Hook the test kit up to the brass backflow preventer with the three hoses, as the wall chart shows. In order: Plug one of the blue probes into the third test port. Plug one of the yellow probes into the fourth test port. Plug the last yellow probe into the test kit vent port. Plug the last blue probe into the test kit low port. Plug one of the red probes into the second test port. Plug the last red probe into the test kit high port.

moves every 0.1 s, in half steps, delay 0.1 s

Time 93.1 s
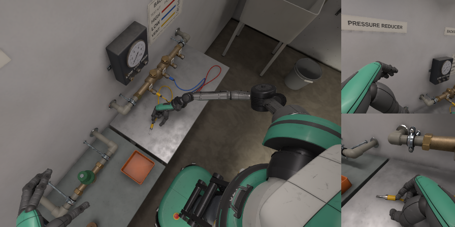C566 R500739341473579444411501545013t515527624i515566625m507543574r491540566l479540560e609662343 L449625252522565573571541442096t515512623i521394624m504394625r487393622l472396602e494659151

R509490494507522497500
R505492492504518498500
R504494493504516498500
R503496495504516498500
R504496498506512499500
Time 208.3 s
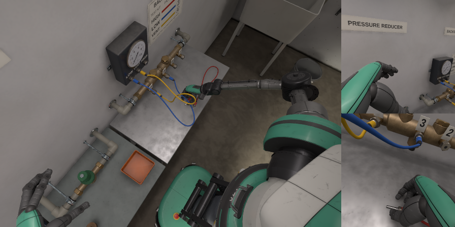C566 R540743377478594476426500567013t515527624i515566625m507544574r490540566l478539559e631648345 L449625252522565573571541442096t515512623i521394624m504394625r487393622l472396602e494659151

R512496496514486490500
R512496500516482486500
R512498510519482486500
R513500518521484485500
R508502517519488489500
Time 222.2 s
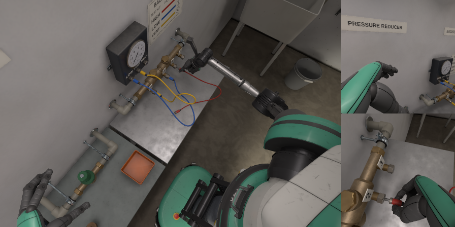C566 R531715409436577493551549571000t516538623i520558626m507544564r490542557l478541552e613668338 L449625252522565573571541442096t515512623i521394624m504394625r487393622l472396602e495659151

Rt503520492
Rr499501499
hold
R497496501t503512496i503486495
R500498500500500500500t501502499i501497499r501500500
R502500501t500499500i500501500
Rt500498500i499501500
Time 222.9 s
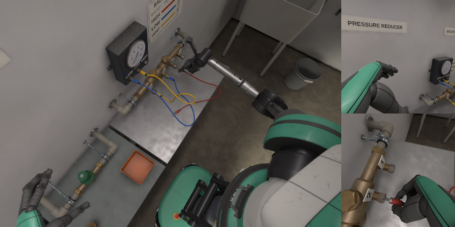C566 R530715410436577493551549571000t515537623i516559626m507545563r490543556l478542551e613668338 L449625252522565573571541442096t515512623i521394624m504394625r487393622l472396602e495659151

R504500498503502502500t500498500i499501500
R513500491508504510500t500498500i499502500
R520500487511506516500t500498500
R524498485511506519500i500502499
R520498487510506518500t500498500m500500502r500498502l500499501
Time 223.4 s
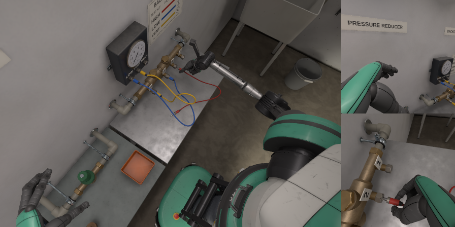C566 R533715408430572499549549572004t514534624i515562626m507545563r491543556l478542551e621671333 L449625252522565573571541442096t515512623i521394624m504394625r487393622l472396602e495659151

R510498492
R502500497t501498500r499499504l500500503
Rt501498501m500498505r499499503l500499503e504494505
Rm500499504r499499506l501497504
Rm499499507l501498505
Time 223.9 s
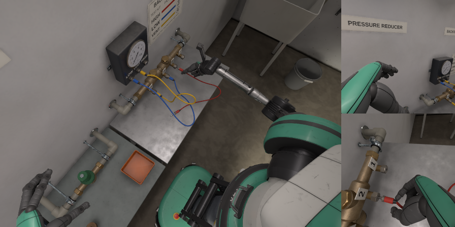C566 R535714407426567503548549573007t515531624i515563625m507544567r490541560l478541554e625671332 L449625252522565573571541442096t515512623i521394624m504394625r487393622l472396602e495659151

Rt500504500i500497500m499500506r500500505l501499505
Rt500505500
Rt500505500
Rt500505500i500496500
Rt500505500
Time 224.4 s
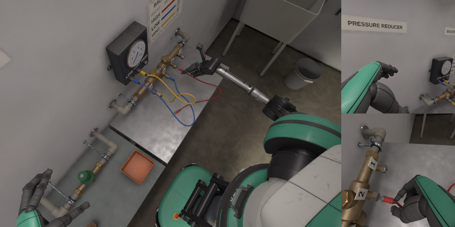C566 R535714407426567503548549573002t515536625i516561625m506543574r490540566l479539559e625671332 L449625252522565573571541442096t515512623i521394624m504394625r487393622l472396602e495659151

Rt500505500i500500501
Rt500505500i500502500
Rt500506500
Rt500507499
hold
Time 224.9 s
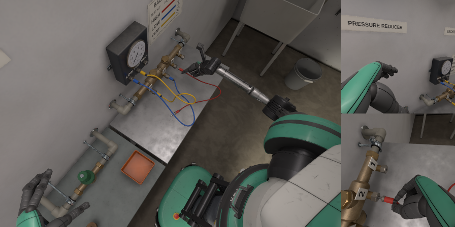C566 R535714407426567503548549573000t515540625i516562626m506543574r490540566l479539560e625671332 L449625252522565573571541442096t515512623i521394624m504394625r487393622l472396602e495659151

Rt501508497i501492498
Rt502516493i503483494m500500497r500500497l500500498
Rt503524488i504475490l501500497
Ri504476490m500500497r500500497
Rm500500497r500500497l501501497
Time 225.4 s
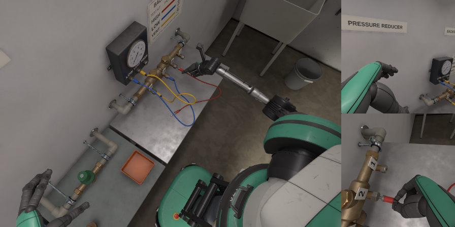C566 R535714406426568503548549573000t516543624i519560625m506544571r490540563l479539557e625671332 L449625252522565573571541442096t515512623i521394624m504394625r487393622l472396602e495659151

Rm500500497r500500497
Rm500500497l500500498
Rm500500497r500500497l500500498
R498498503
R494498506m500500497r500501497l500501498
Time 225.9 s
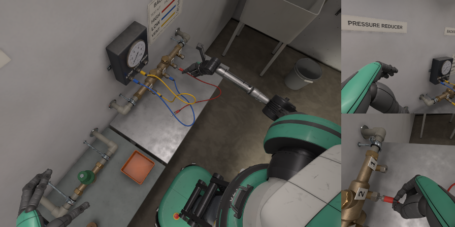C566 R535714407426567503548549573000t515543624i517560625m506544567r490540559l479540554e624671332 L449625252522565573571541442096t515512623i521394624m504394625r487393622l472396602e495659151

R487498509
R482498513m500500497r500501498l500501498
R475498517
R468498520
R464498522m500501499r500501499l500501499
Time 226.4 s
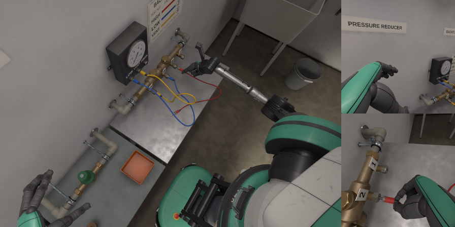C566 R534714407427568503549549572000t511543623i516560625m506544563r490541557l478541551e621671333 L450625251522565573570541442096t515512623i521394624m504394625r487393622l472396602e494659151

R464498522
hold
R484498511
R499492502
R508490498
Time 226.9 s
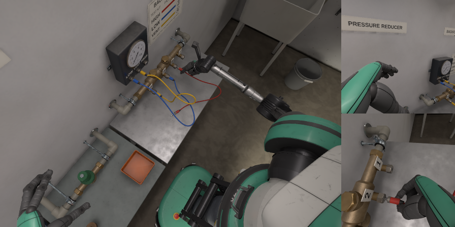C566 R531715409427568503549549572000t505546621i517558625m506545563r490542556l478542551e619671333 L449625252522565573571541442096t515512623i521394624m504394625r487393622l472396602e495659151

R508490498
R507490500
hold
hold
hold
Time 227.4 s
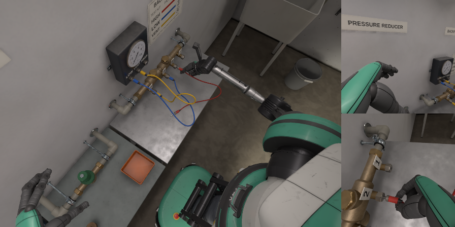C566 R531715408426568502548550572000t509547622i517557625m506545563r490542556l478542551e621671333 L448625252522565573571541442096t515512623i521394624m504394625r487393622l472396602e495659151

R502494501t508517493i502481492r499501500l500500501
R497498501500500500500t507506497i501489495m500499504r500500503l500500502
R497498501t506491501i499500499m500499505r500498508l501497504
Rt506484502i499506501m500499509r500499506l501497507
Rt505483503i498507502m500500505r500499504l500499504
Rt503488502i499506502r500500503l500500502
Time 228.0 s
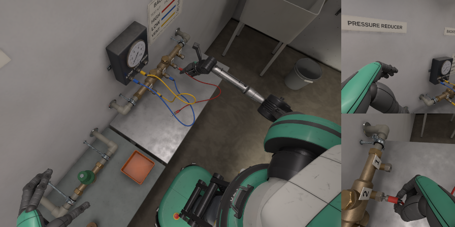C566 R531715408426568502548550572000t515537623i516561625m506543569r490541562l479539556e620672333 L449625252522565573571541442096t515512623i521394624m504394625r487393622l472396602e495659151

Rt500496501m500500502l500500502
R501500498i500500499r500500502
R508498498i500499499m500500502r500500502
R514494497502500501500t500501500m500500502r500500502l501500501
R517492496
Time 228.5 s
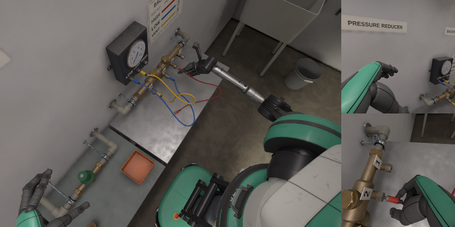C566 R532715408426568503548549572009t515530625i515564625m506543572r490540565l478539559e621671332 L449625252522565573571541442096t515512623i521394624m504394625r487393622l472396602e495659151

R517492496
R509494496
hold
R500500500
hold
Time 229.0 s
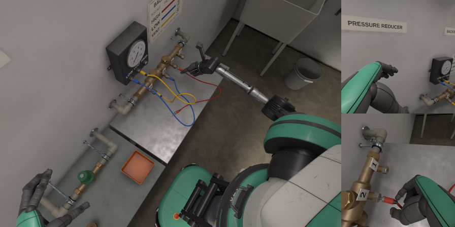C566 R534714407426567503548549573008t515530625i515564625m506543574r490541566l479539559e624671332 L449625252522565573571541442096t515512623i521394624m504394625r487393622l472396602e495659151

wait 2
Rt500506499i500496500
hold
Ri500496500
Rt499503500
Rt500502501i500501500
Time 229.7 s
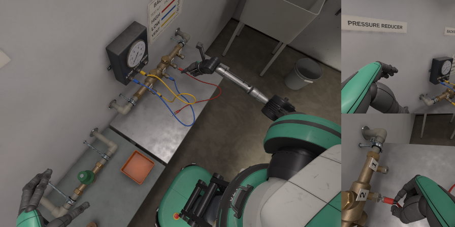C566 R535714407426567503548549573001t515536624i515560626m506543574r490541566l479539559e624671332 L449625252522565573571541442096t515512623i521394624m504394625r487393622l472396602e495659151

Rt500502501i500501500
Rt500504500
Rt500506500
Rt500503500i500499500
Rt501510496i502489497m500500499r500500498l500500499
